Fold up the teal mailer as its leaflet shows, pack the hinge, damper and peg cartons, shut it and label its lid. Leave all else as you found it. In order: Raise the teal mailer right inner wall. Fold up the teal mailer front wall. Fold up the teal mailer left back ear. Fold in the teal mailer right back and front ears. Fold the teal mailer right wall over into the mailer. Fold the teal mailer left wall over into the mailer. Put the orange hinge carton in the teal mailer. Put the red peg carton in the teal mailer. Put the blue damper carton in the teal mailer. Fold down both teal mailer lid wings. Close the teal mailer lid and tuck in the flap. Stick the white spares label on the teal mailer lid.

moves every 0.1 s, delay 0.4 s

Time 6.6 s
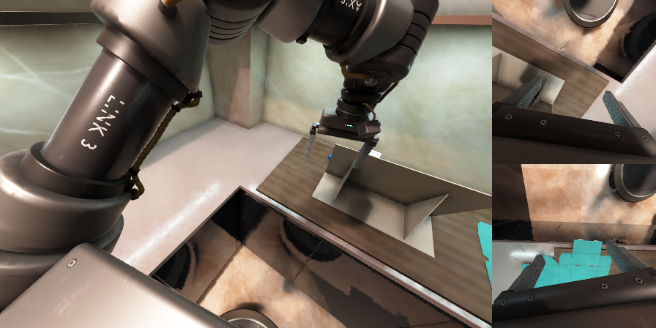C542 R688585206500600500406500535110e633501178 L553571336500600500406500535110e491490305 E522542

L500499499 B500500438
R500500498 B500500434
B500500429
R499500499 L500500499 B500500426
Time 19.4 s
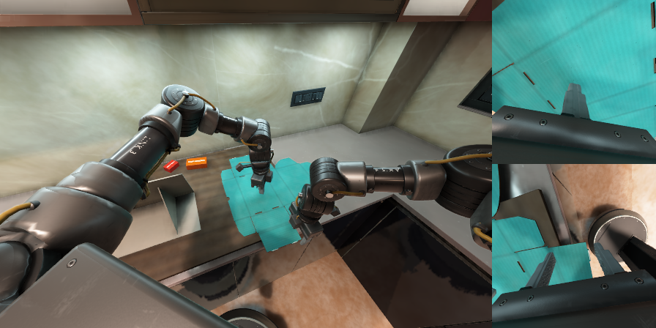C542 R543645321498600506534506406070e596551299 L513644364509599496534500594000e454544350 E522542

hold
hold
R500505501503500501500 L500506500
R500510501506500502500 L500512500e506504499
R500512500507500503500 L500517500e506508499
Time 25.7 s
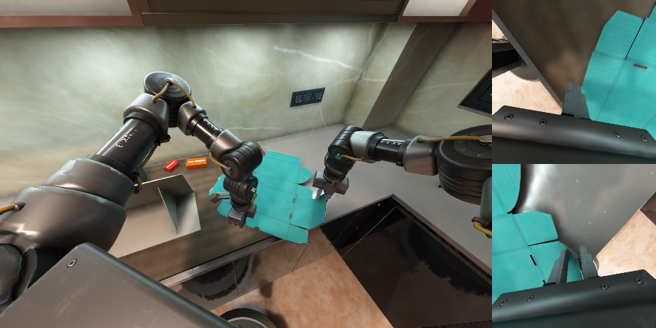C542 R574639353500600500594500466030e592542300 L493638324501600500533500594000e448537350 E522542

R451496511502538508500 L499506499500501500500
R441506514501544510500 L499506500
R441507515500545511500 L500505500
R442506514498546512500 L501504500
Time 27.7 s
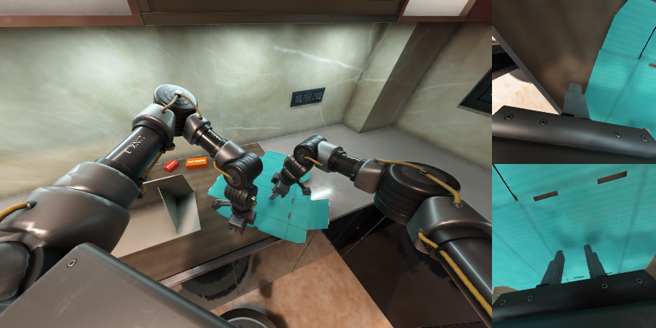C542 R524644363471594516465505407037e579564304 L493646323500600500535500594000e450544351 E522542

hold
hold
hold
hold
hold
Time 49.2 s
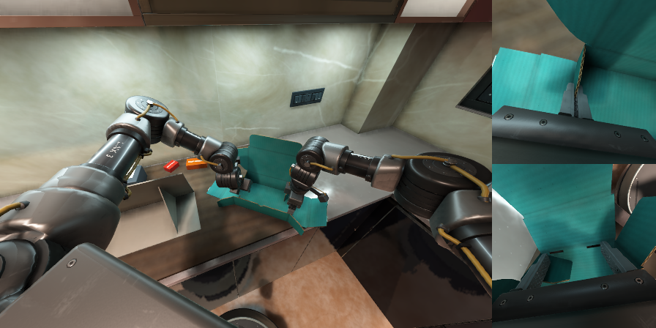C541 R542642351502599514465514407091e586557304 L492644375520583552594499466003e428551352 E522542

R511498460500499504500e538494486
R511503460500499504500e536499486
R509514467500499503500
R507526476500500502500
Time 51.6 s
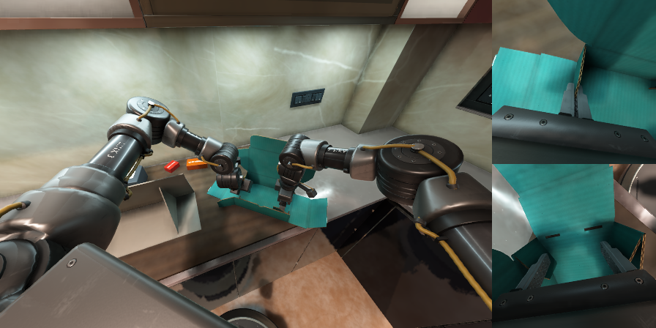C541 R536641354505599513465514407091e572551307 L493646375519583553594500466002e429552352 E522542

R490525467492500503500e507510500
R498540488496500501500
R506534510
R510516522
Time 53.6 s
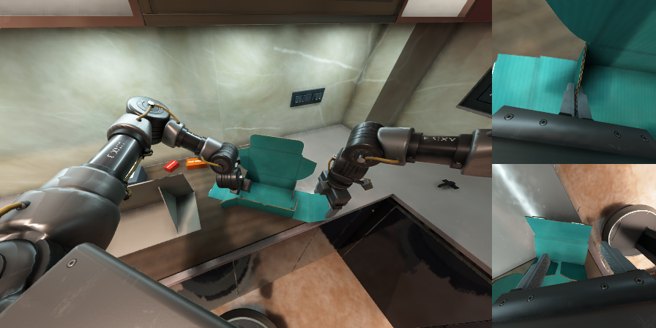C541 R568628340498600508518509402091e605534294 L492645375519583553594500466002e429552352 E522542

R527517495497462498500e512512495
R521524496497471499500e512522497
R513526499499484500500
R507524500
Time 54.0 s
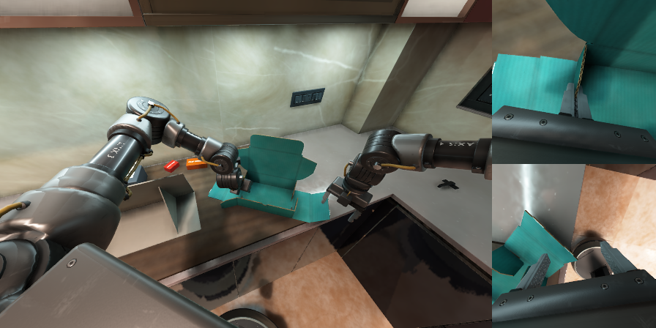C541 R581633337499600503577503436091e610531291 L492645375519583553594500466002e429552352 E522542

R502515501
hold
hold
hold
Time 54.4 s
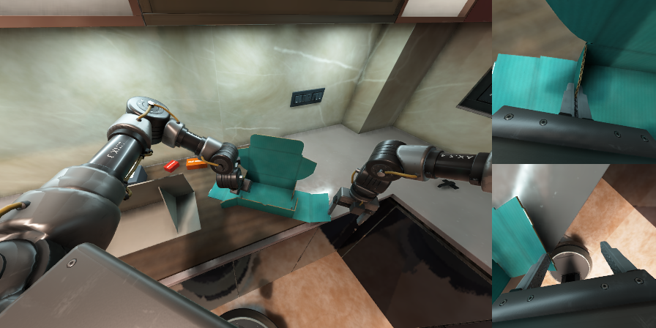C541 R589641335499600500594501465091e614538289 L492645375519583553594500466002e429552352 E522542

hold
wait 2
R500500502
hold
hold
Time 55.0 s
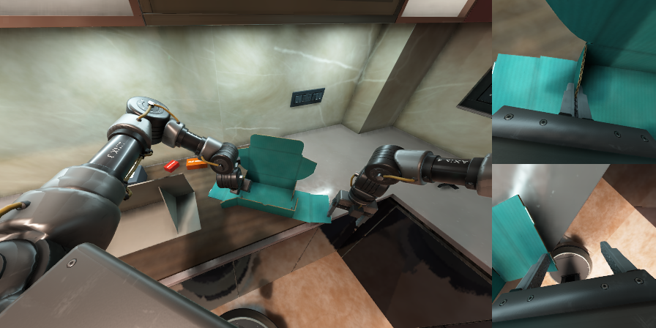C541 R589643335499600501594501465091e615541289 L492645375519583553594500466002e429552352 E522542

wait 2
R512502504499495500465
R521502507499491500500e505504497
R521505512500493500500e505510498
R512509516500497500500e497513504
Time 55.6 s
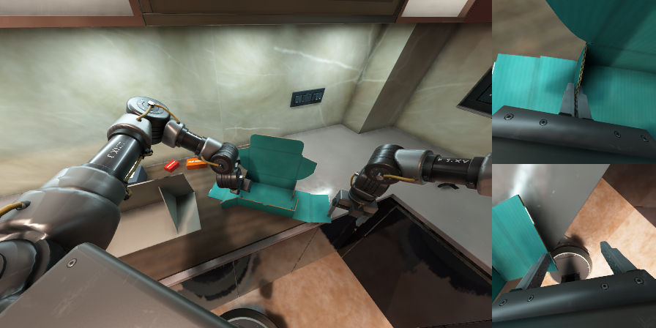C541 R589643335500600501594501465091e615540289 L492645375519583553594500466002e429552352 E522542

R504512518
R497513517
R494510514
R493506509
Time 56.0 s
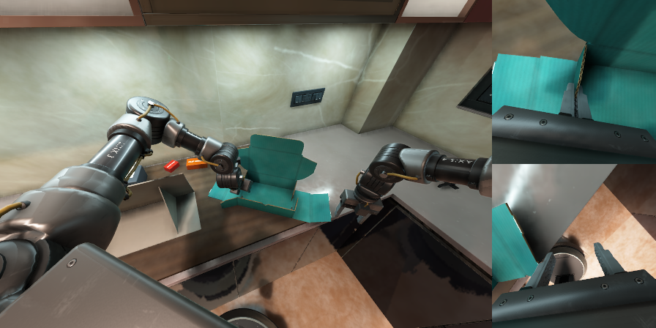C541 R595644338499600500596501473057e615544289 L492645375519583553594500466002e429552352 E522542

R492503506
R491502505
R491501505
R492500505
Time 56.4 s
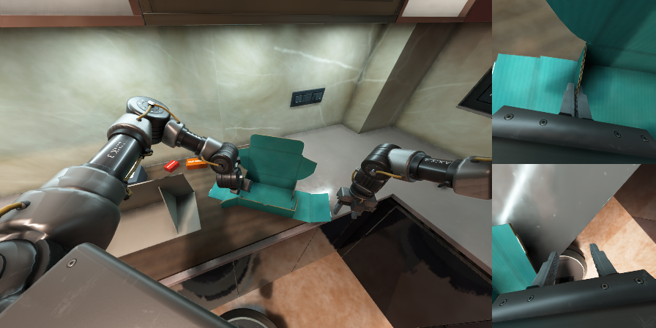C541 R594648343500600500596500474056e611547293 L492645375519583553594500466002e429552352 E522542

R493498504
R494495504
R493493504
R492491505
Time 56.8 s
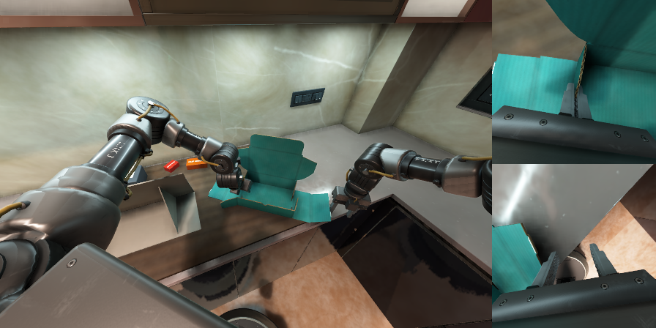C541 R591648344500600500596500474056e609548294 L492645375519583553594500466002e429552352 E522542

R490489506
R488489506
R485492506500500502500
R482496507501500504500
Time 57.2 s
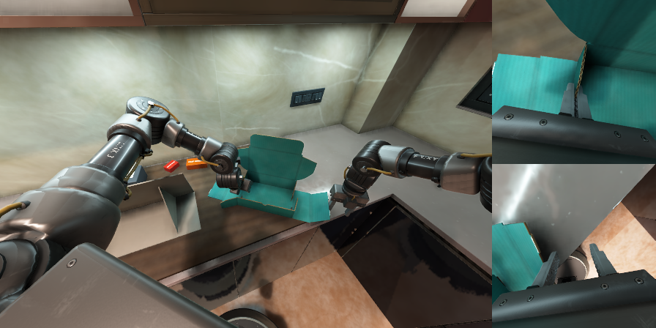C541 R588645345500600500596500473056e607545295 L492645375519583553594500466002e429552352 E522542

R483509507501500505500
R486520506501500506500
R490525505501500505500
R493525505501500503500
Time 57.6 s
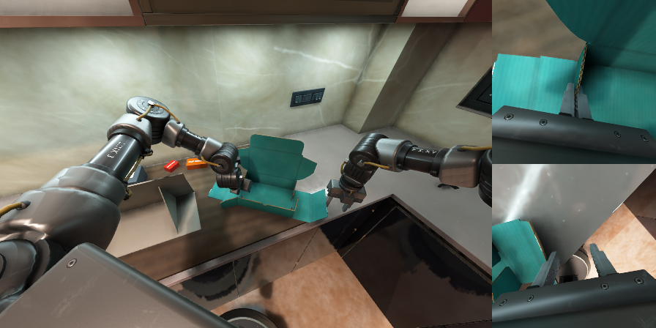C541 R584641346499600500596501474056e606543295 L492645375519583553594500466002e429552352 E522542

R496511505
R498502503
R498494502503501501500
R497489503506501503500
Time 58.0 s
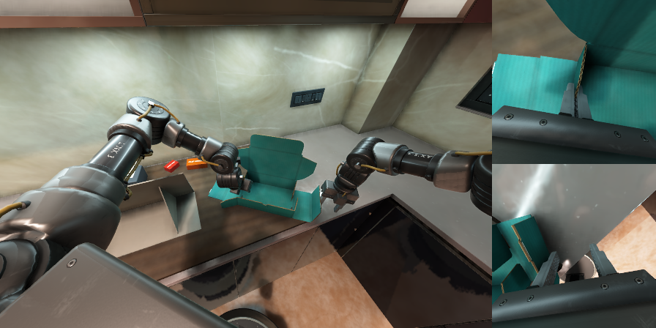C541 R577647348490599502596510474056e606549296 L492645375519583553594500466002e429551352 E522542

R496485503508501505500
R493483504508501506500
R489482505508501506500
R486482507508501506500
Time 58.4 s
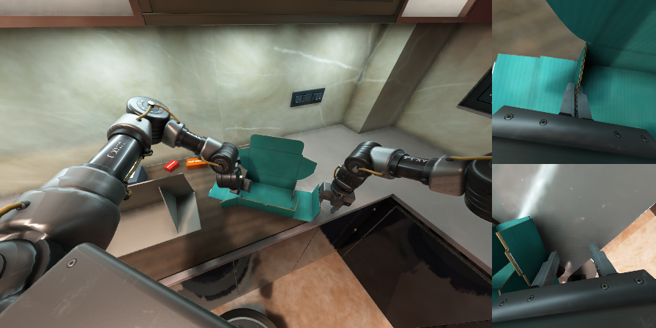C541 R576646348489599506596513474056e609549294 L493645375519583553594500466002e429552352 E522542

R483484508508501507500
R479486509508502508500
R476489509508502508500e506499495
R473491510508502507500e503503498
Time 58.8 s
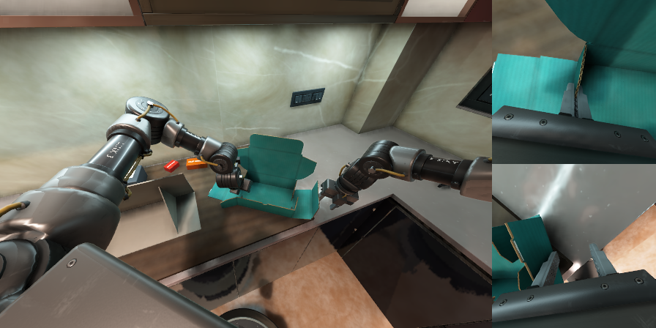C541 R573639349481597518594523474056e616546289 L492645375520583552594500466002e428552352 E522542

R471495511508502507500e501509500
R471499512507503507500e500513501
R473502515508504504500e492511507
R476502519510504499500
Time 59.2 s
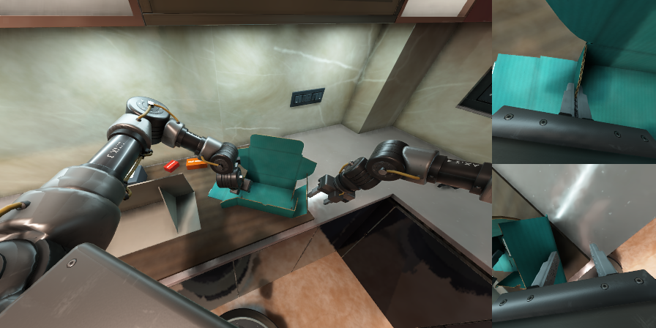C541 R564633351472591529590536476056e619546287 L492645375519583553594500466002e428551352 E522542

R480502521510505496500
R483502520508504496500
R489503514504503497500
hold
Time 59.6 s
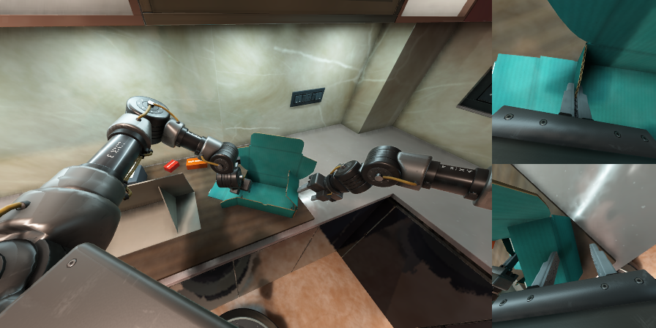C541 R552631356468585541586544476056e617550289 L492645375519583553594500466002e428552353 E522542

hold
R502504503
L501510501
R502504504499500496474
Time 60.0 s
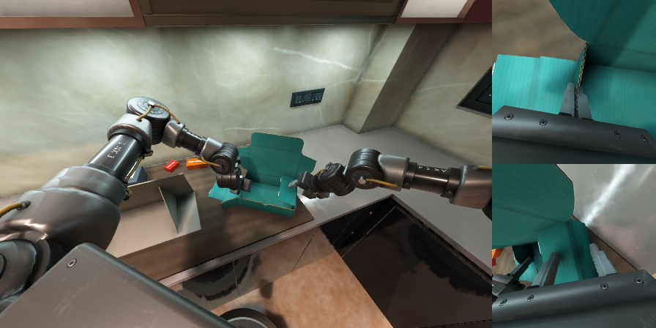C541 R547631361473582550587543477056e613551292 L492645375519583553594500466002e429552352 E522542

R502504507500500490500
R502505509499500485500
R504506507499501482500
R504509507499501481500 L501509501
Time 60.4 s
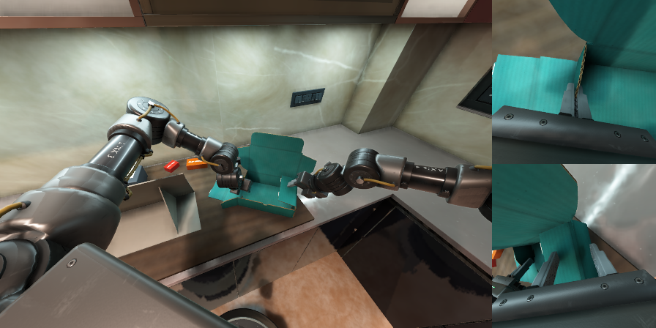C541 R547631361473582551587543476057e612551292 L492645375519583553594500466002e429552352 E522542

R504512507498501481500 L501508501
R504516507498501482500 L501506501
R503518507500501484500 L501505501
R504520506501501487500 L501503501
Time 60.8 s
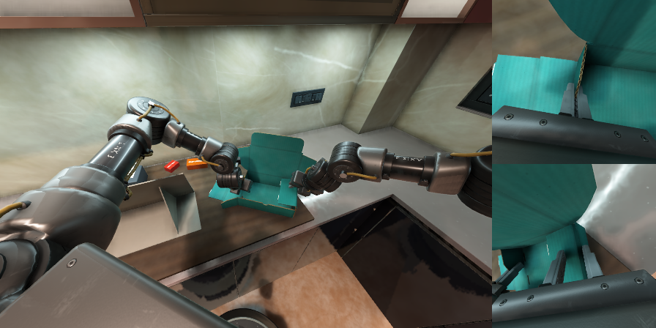C541 R547631363490585551594526477031e603547297 L492645375519583552594500466002e429552353 E522542

R505521505502501493497 L502502501
R505517503 L502501501
R505510501
hold
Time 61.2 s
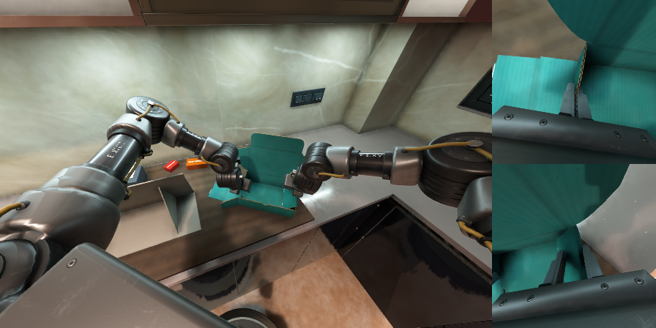C542 R547637365511585552597502476031e586548303 L492645375519583552594500465002e429551352 E522542

hold
hold
hold
hold
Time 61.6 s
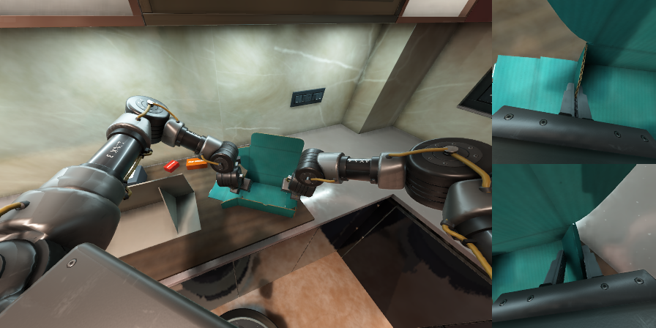C542 R547640366512584553597501475030e585550304 L492645375519584551594500465002e429551352 E522542

hold
hold
hold
hold
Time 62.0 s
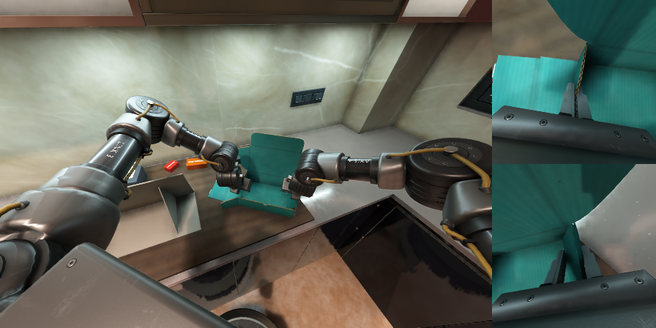C542 R547641366512584553597501475029e585550303 L492645375519584551594500465002e429551352 E522542

R503504500
R504504500499500498490
R507505501499500496490
R510505501498500493490
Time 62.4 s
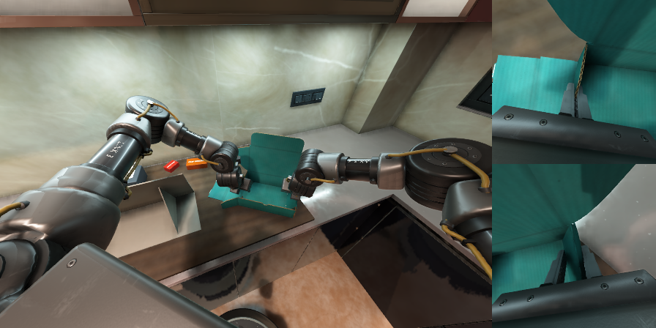C542 R547641366512584553597501475029e585550303 L492645375519584551594500465002e429551352 E522542

R511506500497500490500e482499504
R510506500496501488490e476500504
R508506500496501489490e476501505
R507507500497501492500
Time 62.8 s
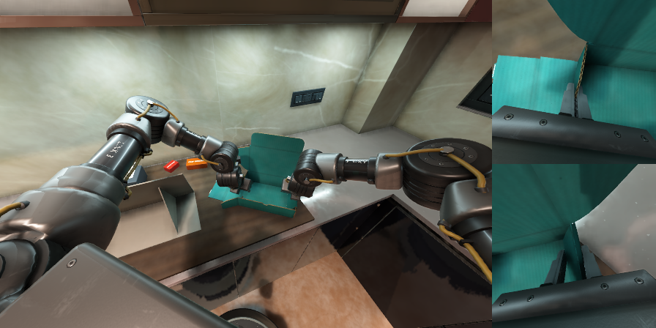C542 R548642366514584553597498476025e584551304 L492645375519584551594500465002e429551352 E522542

R507510500498501495500
R506512500
R505515501498501497496
R504519501498501498500
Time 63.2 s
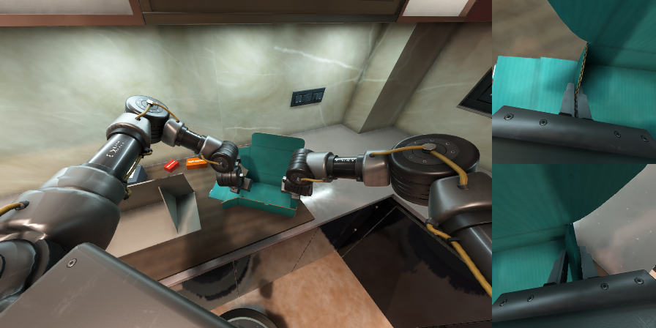C542 R550642366523583550596487477022e578550305 L493645375519584551594500465002e429551352 E522542

R504520500499501499500
R504521500499501500500
R504523499500501500500
R504523500503500501500
